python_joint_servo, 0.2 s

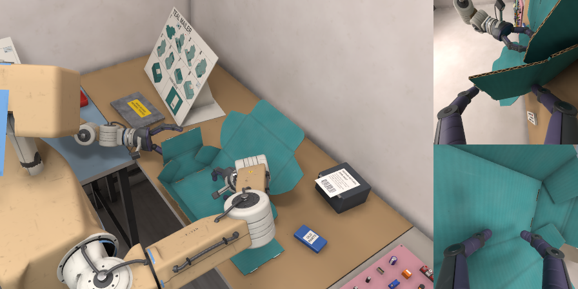R joints 98 12 -115 69 -33 26 71, 504 -19 36, 6 58 -81, -1 81 58, 50, tips 0 -33 146, 0 34 147. L joints 46 58 -86 108 28 9 57, 474 156 113, 66 -75 5, 3 -4 -100, 94, tips 0 54 146, 0 -56 147. Torso joints 419. Base. Camera -59 -659 1019, 47 56 -68, 78 -62 3
right.servo_j([1.710, 0.217, -2.013, 1.206, -0.582, 0.454, 1.233])
right.gripper.move(0.050)
right.move_thumb(0.000, -0.033, 0.146)
right.move_index(0.000, 0.034, 0.147)
left.servo_j([0.798, 1.012, -1.501, 1.889, 0.490, 0.156, 0.993])
left.gripper.move(0.094)
left.move_thumb(0.000, 0.054, 0.146)
left.move_index(0.000, -0.056, 0.147)
torso.move(0.419)
base.move(0.000, 0.000, 0.000)

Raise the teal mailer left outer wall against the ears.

right.servo_j([1.687, 0.218, -2.015, 1.201, -0.568, 0.448, 1.226])
right.gripper.move(0.067)
right.move_thumb(0.000, -0.050, 0.147)
right.move_index(0.000, 0.035, 0.146)
left.servo_j([0.854, 1.085, -1.497, 1.901, 0.378, 0.139, 1.049])
left.gripper.move(0.096)
left.move_thumb(0.000, 0.056, 0.146)
left.move_index(0.000, -0.057, 0.147)
